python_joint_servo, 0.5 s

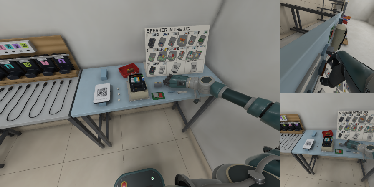R joints 43 76 -61 98 150 -21 -152, 595 -295 25, 89 3 -45, -2 100 1, 34, tips 15 13 124, 15 81 125, 7 44 74, -10 41 65, -21 40 59. Torso joints 580. Base. Camera 128 -19 497, 63 -11 -77, -18 -98 0
arm.servo_j([0.756, 1.331, -1.071, 1.707, 2.616, -0.358, -2.651])
arm.gripper.move(0.034)
arm.move_thumb(0.015, 0.013, 0.124)
arm.move_index(0.015, 0.081, 0.125)
arm.move_middle(0.007, 0.044, 0.074)
arm.move_ring(-0.010, 0.041, 0.065)
arm.move_little(-0.021, 0.040, 0.059)
torso.move(0.580)
base.move(0.000, 0.000, 0.000)

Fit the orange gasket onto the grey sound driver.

arm.servo_j([1.062, 1.358, -1.280, 1.735, 2.232, -0.449, -2.041])
arm.move_thumb(0.014, 0.013, 0.124)
arm.move_index(0.015, 0.080, 0.125)
arm.move_ring(-0.010, 0.040, 0.066)
arm.move_little(-0.021, 0.039, 0.060)
